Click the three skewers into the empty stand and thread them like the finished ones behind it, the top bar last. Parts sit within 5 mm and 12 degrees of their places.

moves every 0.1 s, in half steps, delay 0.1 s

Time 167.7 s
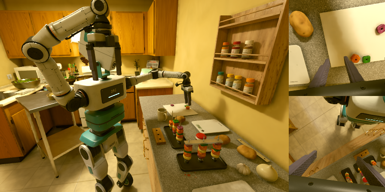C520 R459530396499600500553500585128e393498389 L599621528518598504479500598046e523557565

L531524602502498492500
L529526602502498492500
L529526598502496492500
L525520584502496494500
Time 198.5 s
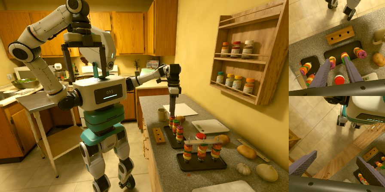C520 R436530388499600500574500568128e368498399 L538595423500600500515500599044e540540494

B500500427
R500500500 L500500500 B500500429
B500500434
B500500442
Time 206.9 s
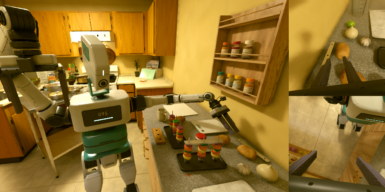C520 R414547352499600500593500536128e357515385 L638625418538564434413500450038e550598501

L546530512500498500500
L540526510
L524516506
hold
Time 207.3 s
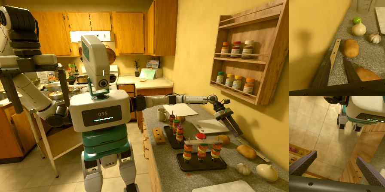C520 R414547352499600500593500536128e357515385 L646630420538564434414500450038e553597497

hold
hold
L512508482
L526516462
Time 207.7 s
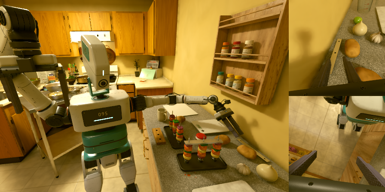C520 R414547352499600500593500536128e357515385 L647631419539564434414500449038e554596495

L536524444
L542528440
L536524448
L528520464
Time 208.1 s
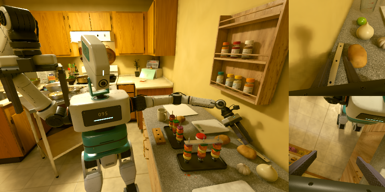C520 R414547352499600500593500536128e357515385 L655636406538564434414500450038e561590483

L516518482
L506520496
L502520500
L500520500500500500496
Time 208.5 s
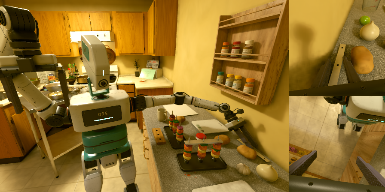C520 R414547352499600500593500536128e357515385 L657640404539564434414500449038e563588479

L498514500
L494506500
L490502500
L490500498500500500496
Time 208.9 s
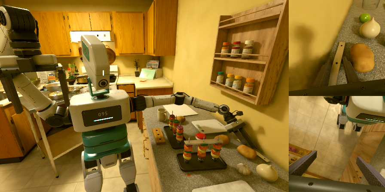C520 R414547352499600500593500536128e357515385 L656642404539564434414500449034e562589480

L492500498
L498500500500500500496
hold
L500502500500500500496
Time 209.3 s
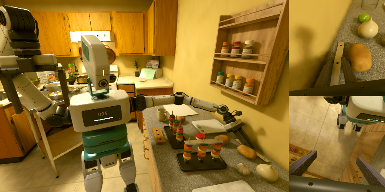C520 R414547352499600500593500536128e357515385 L655642404539564434414500449028e562589481

hold
L500502500500500500496
hold
L500502500500498500496
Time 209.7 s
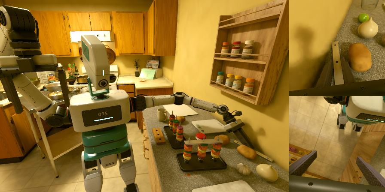C520 R414547352499600500593500536128e357515385 L655642404539564434414500450024e562589481

hold
L502502500500500500496
hold
hold
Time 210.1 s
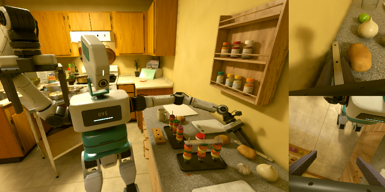C520 R414547352499600500593500536128e357515385 L655642404539564434414500449024e562589481

L494488506
L484472514
L476456522
L470448528
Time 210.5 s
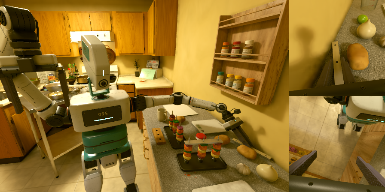C520 R414547352499600500593500536128e357515385 L653638406539564434414500449024e561591484

L456442520
L442438506
L438440492e476516534
L440446482
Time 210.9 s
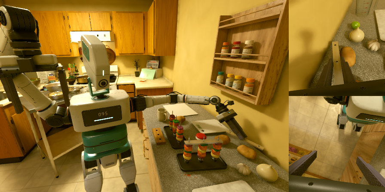C520 R414547352499600500593500536128e357515385 L642626409540564435414501449024e555593494

L450458476
L460472478
L478486486
hold
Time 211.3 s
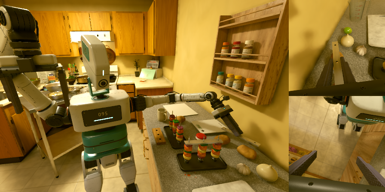C520 R414547352499600500593500536128e357515385 L632617405539564434414500449024e552595498

L500500500
hold
hold
R500490500e500490500 L500490500e500492500
R500474500e500474500 L500474500e500476500
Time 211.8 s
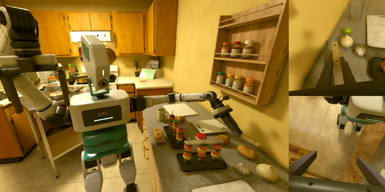C520 R414547352499600500593500536128e357515385 L632617405539564434414500449024e552594498

R500460500e502462500 L500460500e500462500
R500452500e504458498 L500450500e500458500
R500452500e504458498 L500450500e500456500
R500456500e502458500 L500454500e500458500
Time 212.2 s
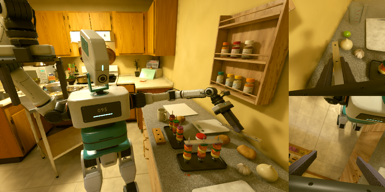C520 R414539352499600501593500536128e358508385 L632609405539564434414500449024e553587498

R500460500e500460500 L500460500e500460502
R500470500e494462500 L500472500e498462504
Re492476500 L500488500e498478504
hold
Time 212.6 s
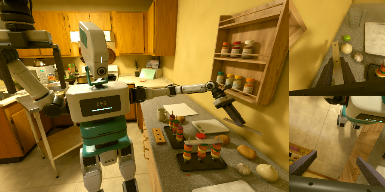C520 R414530352499600500593500536128e357498385 L632600405539564434414500449024e552577498

hold
hold
hold
B499500500
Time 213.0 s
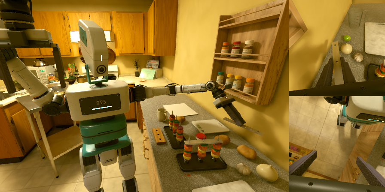C520 R414530352499600500593500536128e357498385 L632600405539564434414500449024e552577498

B492500503
B479500507
L498496504 B465500511
B453499515
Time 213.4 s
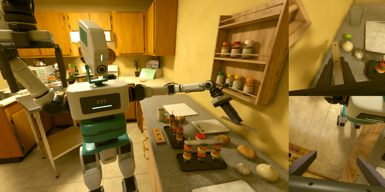C520 R413530359499600501593500537128e355498392 L630600416540565435415500448024e549577508

B446499517
B443499518
B443499518
B448499517
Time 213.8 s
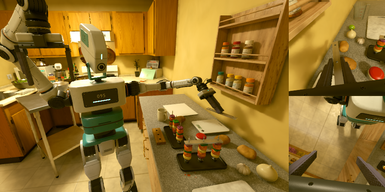C520 R408530382499600500591500542128e349498411 L622600451544564437418500443024e535577538

B457499514
B469500510
B483500506
hold
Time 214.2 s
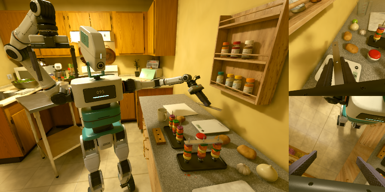C520 R404530395500600500589500545128e344498422 L616600472546564438420500440024e527578555

hold
hold
hold
hold
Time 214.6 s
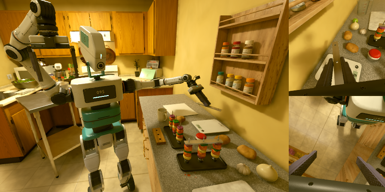C520 R405530394499600500589500545128e344498421 L616600470546564439420500440024e527577554

hold
hold
hold
hold
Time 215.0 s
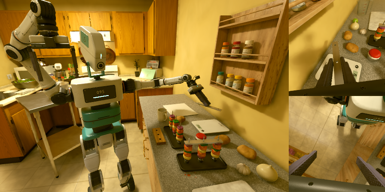C520 R405530394499600500589500545128e344498422 L616600471546564439420500440024e527577554

L482482490500506500500
L460466476500512500500
L436470460500518500500
L418482449500524500500
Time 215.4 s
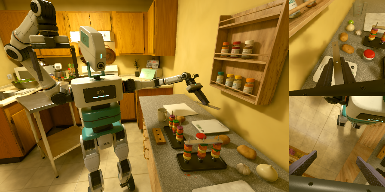C520 R405530394499600500589500545128e344498422 L608595466541564435415500447024e526577555

L410492445500526500500e494512504
L408498445500528502500
L410498445498528502500
L410500445498528500500
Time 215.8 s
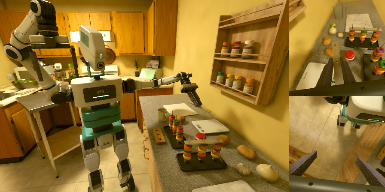C520 R405530394499600500589500545128e344498422 L588594454527564428406500465024e525578556

L408500445500528500500
L410500447500528502500e508500492
L426502455500522502500e508504492
L446506470500516500500e504502496
